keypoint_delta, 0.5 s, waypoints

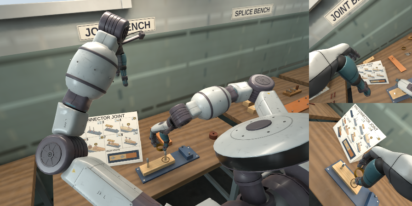R -13 679 779, -1 100 -1, -73 0 69, 37, tips 22 29 153, 34 86 155, 9 87 154. L -174 295 803, 0 100 0, 45 0 -89, 119, tips 21 14 152, 30 -130 154, 6 -130 154. Base. Camera 1702, -3 48 88, 100 7 0

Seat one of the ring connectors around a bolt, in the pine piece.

R523584517491500511512500491t501512497i499494499m500493498 L500500500 B500500500
